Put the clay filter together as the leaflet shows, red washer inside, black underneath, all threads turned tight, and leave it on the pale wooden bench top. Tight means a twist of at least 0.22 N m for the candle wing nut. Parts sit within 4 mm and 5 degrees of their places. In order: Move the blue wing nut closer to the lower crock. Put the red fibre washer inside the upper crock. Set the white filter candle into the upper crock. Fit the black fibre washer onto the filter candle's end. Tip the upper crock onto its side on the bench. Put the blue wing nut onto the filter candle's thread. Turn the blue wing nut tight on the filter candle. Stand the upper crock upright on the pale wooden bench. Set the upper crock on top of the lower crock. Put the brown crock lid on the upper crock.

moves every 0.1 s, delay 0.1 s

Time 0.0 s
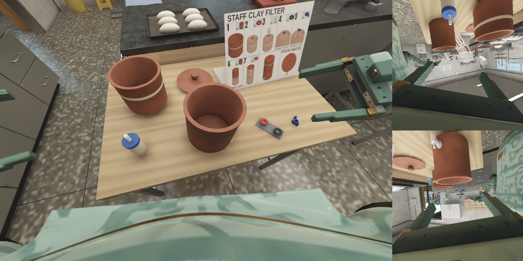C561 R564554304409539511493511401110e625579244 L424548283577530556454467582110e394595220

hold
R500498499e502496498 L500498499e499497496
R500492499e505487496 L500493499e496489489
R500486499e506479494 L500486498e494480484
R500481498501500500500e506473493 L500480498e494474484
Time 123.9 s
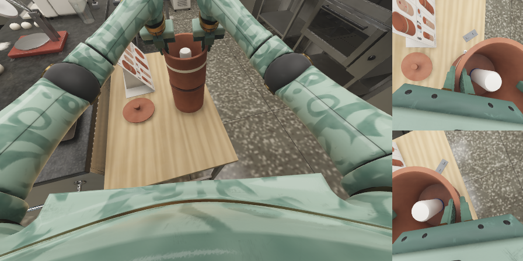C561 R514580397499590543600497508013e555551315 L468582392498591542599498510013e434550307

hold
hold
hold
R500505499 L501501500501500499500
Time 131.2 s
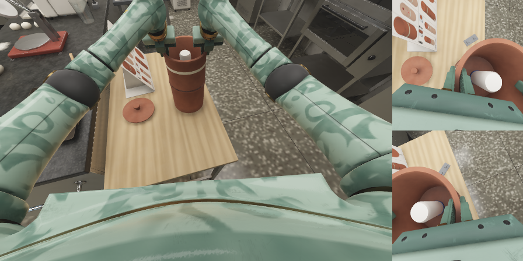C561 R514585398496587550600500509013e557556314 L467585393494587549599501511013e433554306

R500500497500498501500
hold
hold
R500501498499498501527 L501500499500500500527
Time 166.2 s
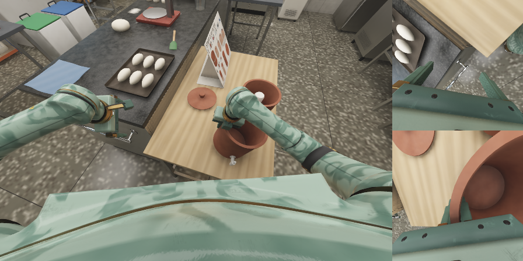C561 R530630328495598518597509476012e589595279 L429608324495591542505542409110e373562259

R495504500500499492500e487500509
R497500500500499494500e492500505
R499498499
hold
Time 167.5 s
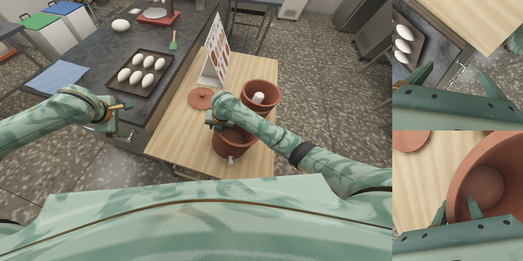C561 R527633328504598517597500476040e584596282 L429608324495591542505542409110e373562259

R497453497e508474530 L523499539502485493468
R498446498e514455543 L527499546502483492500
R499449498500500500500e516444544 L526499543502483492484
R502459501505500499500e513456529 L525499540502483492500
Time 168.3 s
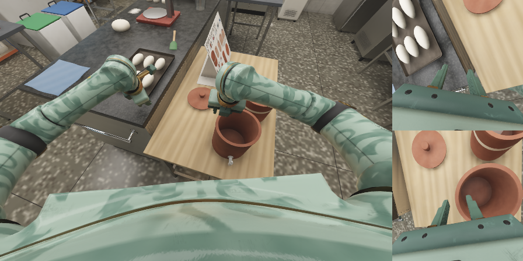C561 R530604332505595532597502477040e594573299 L448608354495590544550540423046e397572284

R544502532512500499500 L519499530503483492500
R548503527509500499500 L517499528503483491500
R551504520506500499500 L516499526503483491500
R552505510503500498500 L516500524502483491500
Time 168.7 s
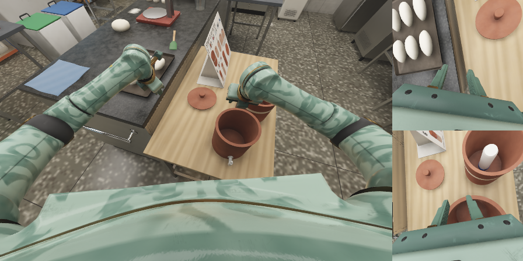C561 R548605345506588548598505478040e607575288 L456608368495589545573534441046e409573292

R553505501 L515500522502483491500
R553504492498501498500 L513500520503483491500
R552503484495501498500 L512500517503483491500
R549503476493502498500 L511500516503483491500
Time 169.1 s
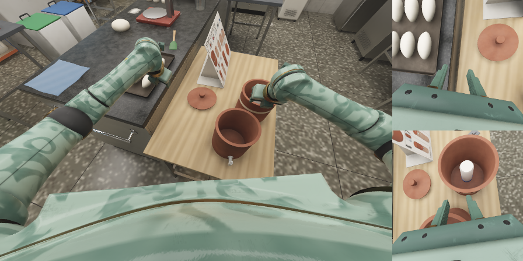C561 R574607345509587548597502478040e626564271 L463609379495588547591523466046e423572298

R543502473493502498500 L510500514503484491500
R526500482 L508501512503484490500
R509499494498500499500 L507501510502483490500
L506502508502483491500
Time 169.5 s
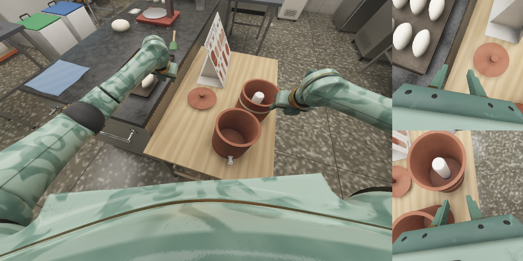C561 R589608336511590542597499476040e633555263 L467609384495587548598512488046e428571299

L505501507502485492500
L503501503502491495500
L501499500501497498500
hold
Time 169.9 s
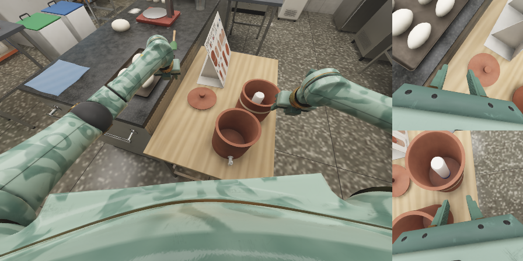C561 R589608336512591541597498476040e633555263 L469610387495587550600500509046e432572300

hold
hold
hold
L500499500
hold
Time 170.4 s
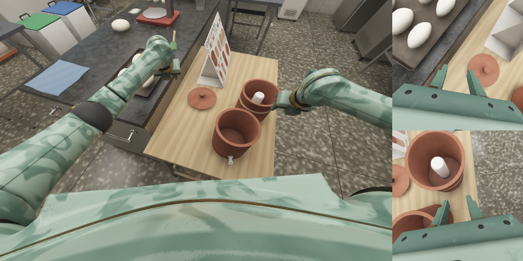C561 R589608336512591541597498476040e633555263 L469610387495587550600500509046e432572300

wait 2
L500499500 B500500497
B500500488
B500500475
B500500461
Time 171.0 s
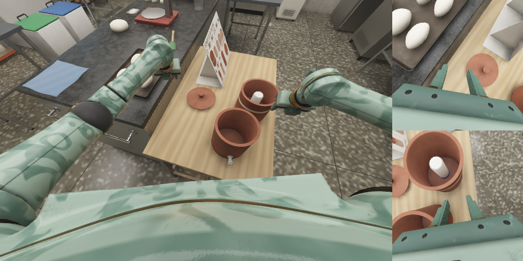C561 R589608336512591541597498476040e633555263 L469609387495587550600500509046e433571300

B500500449
B500500441
B500500434
B500500429
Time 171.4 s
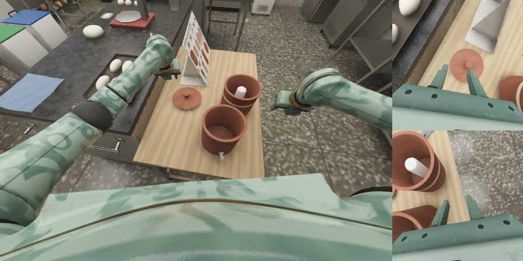C561 R589608336512591541597498476040e633555263 L469609387495587550600500509046e433571300

B500500427
B500500428
B500500432
B500500438
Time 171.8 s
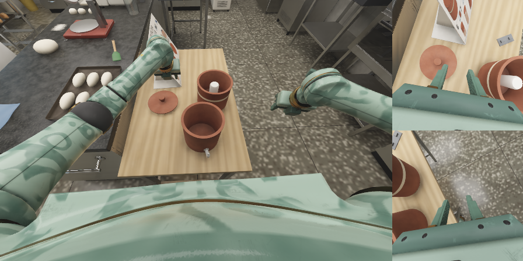C561 R589608336512591541597498476040e634555260 L469609387495587550600500509046e434571302

B500500447
B500500458
B500500471
B500500485
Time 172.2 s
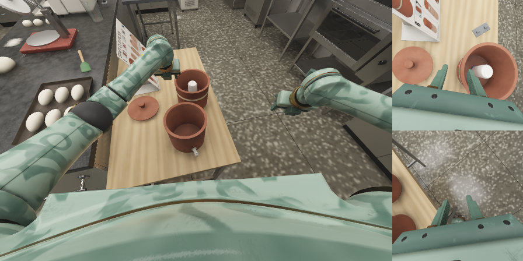C561 R589608336512591541597498476040e633555262 L469609387495587550600501509046e433571300

hold
hold
hold
hold
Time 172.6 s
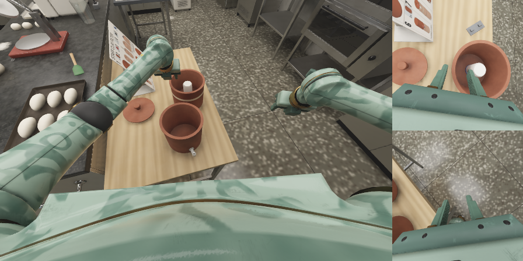C561 R589608336512591541597498476040e633555263 L469609387495587550600500509046e433571300

R482500513500498500500
R463500526501497500503
R456500531501497500500
R456500530501496500500
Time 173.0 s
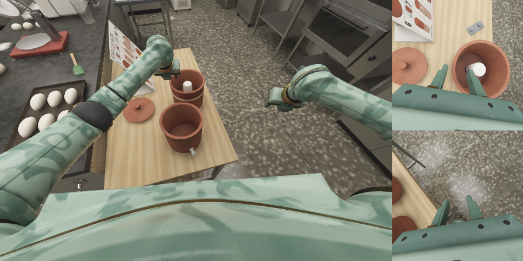C561 R581608342511590541598498478043e627562270 L469609387495587550600500509046e432571300

R456500529501496500500
R457499529502496501500
R456500530502495501500
R456500530502495500503
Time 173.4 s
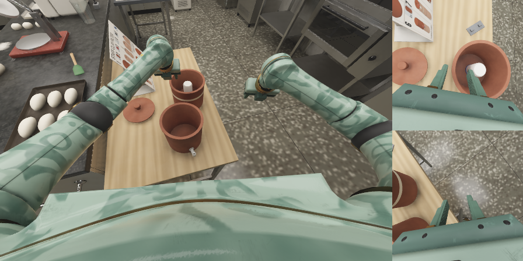C561 R563608356508590543599499484043e611572286 L469609387495587550600500509046e433571300

R457500529502495500500
R456500529502495501500
R456500529502495501500
R456500529502494500500
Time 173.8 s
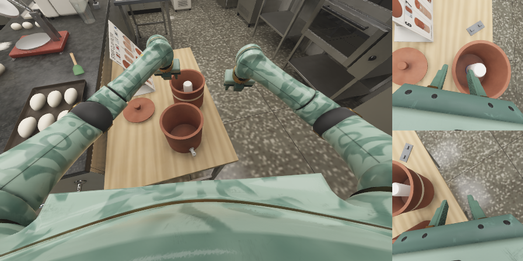C561 R543609370504589544600499492046e593575298 L469609387495587550600500509046e433571300

R456501528503493500500
R456501528503493501500
R456501528504492501500
R458500525504492500500
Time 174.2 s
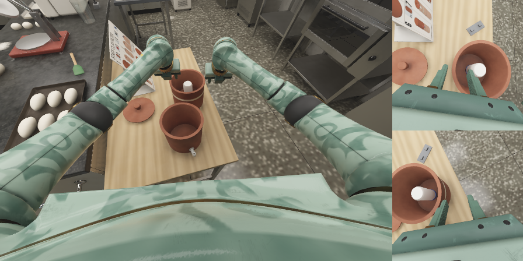C561 R522609384499588547600500502046e569571308 L469609387495587550600500509046e433571300

R474499515503495500500
hold
R500500500501499501500
hold
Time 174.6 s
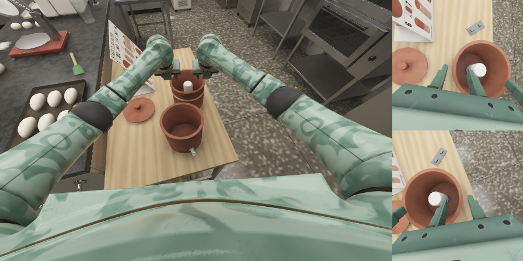C561 R513609390497587550600499508046e563569309 L470610387495587550600500509046e433571300

hold
hold
R504513504 L496514501
R507525508 L494527504
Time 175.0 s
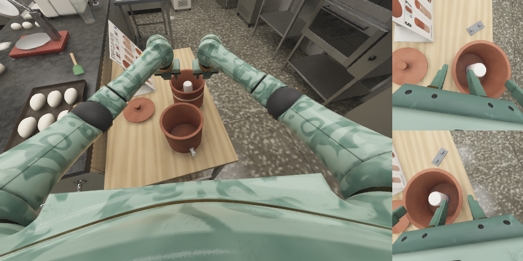C561 R513610390496587550600500509046e563569309 L469610387495587550600500509046e433571300

R504526510 L495527507
R501522511 L498521510
R499520511 L499519511
R499518510 L500517510
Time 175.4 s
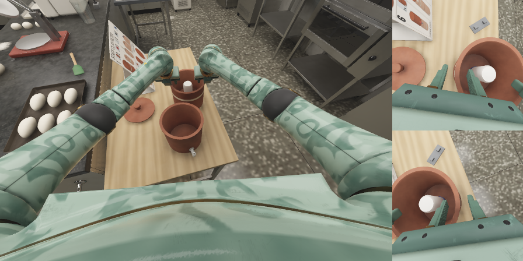C561 R515621395496587550600500509046e557569309 L467622391495587549600500509046e437572300

R499512506 L500511506
R500505503 L500505503
hold
hold
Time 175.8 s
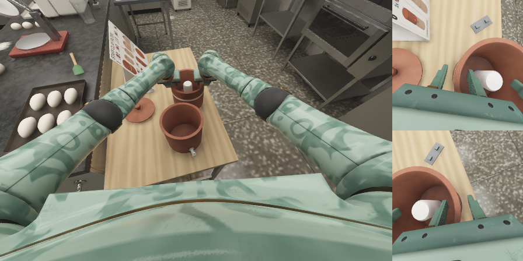C561 R514626398496587550600500509046e554569309 L467626393495587549600500509046e440571301

R500499499500500500460 L500499499501500500460
R500500499500500500460 L500500499500500500460
R500500500500500500465 L500500500500500500465
R502500500
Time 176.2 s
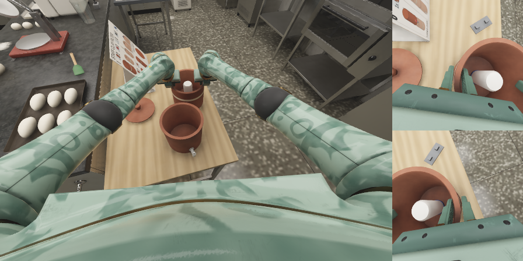C561 R514626398495586550600500508013e554569309 L467626393495587550600500509013e440571301

hold
L499499500500501499500
hold
hold
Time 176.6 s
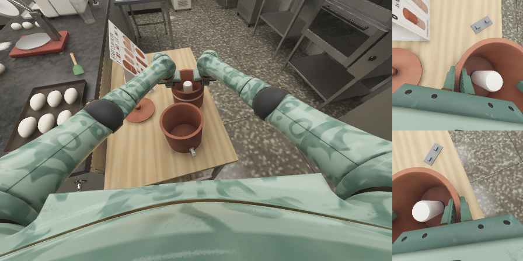C561 R514626398497587550600500506012e553568309 L467626394494587550600501510013e440571301

R502490501500497501500 L500489500
R502478502 L500476499500500500500
R502460502501497501500 L500458500
R502448499e518487507 L499446499
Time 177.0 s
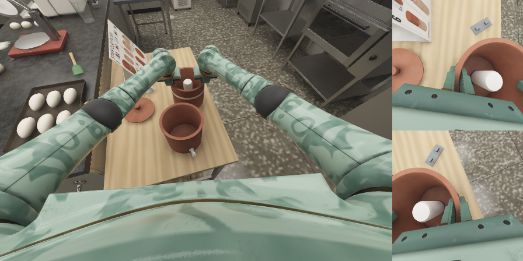C561 R514621397496588548600501508012e554567309 L468621392493587549599502511013e440570300

R502444498e516484508 L499442499501502499500
R502445498502499500500 L499444499501503499500
R502445496502501501500 L498444499501504499500e490481507
R502445491502502500500 L498444495501504499500e489481507
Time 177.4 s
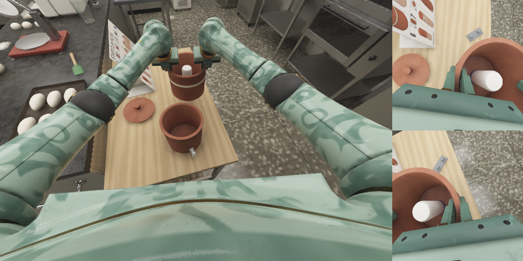C561 R514599397496587548600501507012e559561312 L468600393494587549600502509013e437565303

R502446484502501500500 L498445488501504499500
R502450478502502500500 L497449482501505499500
R501457469502502500500 L497455473501505500500
R501465460502502500500e518499500 L496463464500504500500
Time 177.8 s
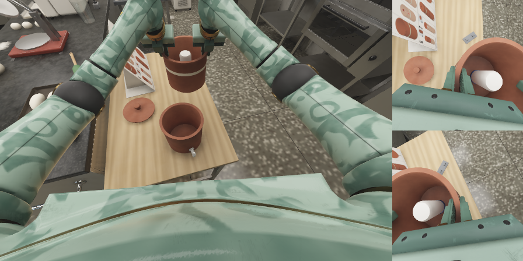C561 R514579389498588548600501502012e562556314 L467580387497587549600501504013e432560304

R501475453502502500500e521501499 L496474457500504499500
R501483450502503500500 L496482453500505499500
R500491449502503501500 L495490452500505500500
R500495449502502501500 L495495452500504500500
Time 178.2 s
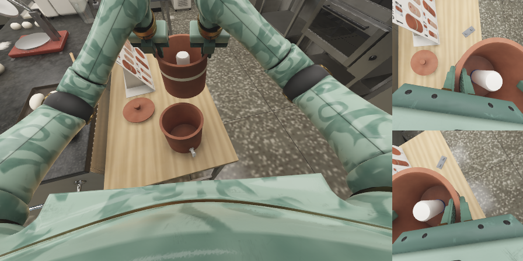C561 R513572365501587549600501497012e571556313 L466572366499587550600502499012e421565300

R500499449502502500500e522483501 L495500452500504499500e462494488
R500502450502502500500e520475502 L495503454499505499500
R501503459501502501500e515476502 L495503462499504500500
R502502471501501501500e511481501 L496502472499503500500
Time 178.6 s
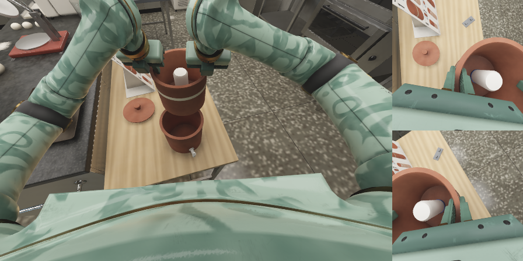C561 R511574345503587549600501492012e578547315 L466575348502587550600501494012e408565296

R503499486e507489500 L497499486
R504496496e505494500
Re504497500
L496494499
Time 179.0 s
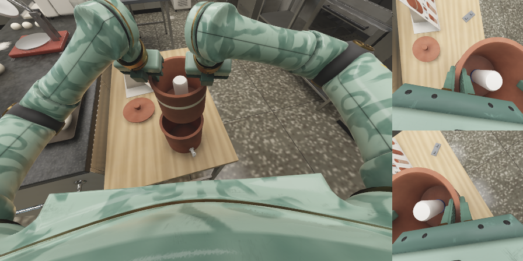C561 R511576341504588548600501492012e579544315 L466576344503587549600501493012e406564294

hold
hold
hold
hold
R502496489 L495496488
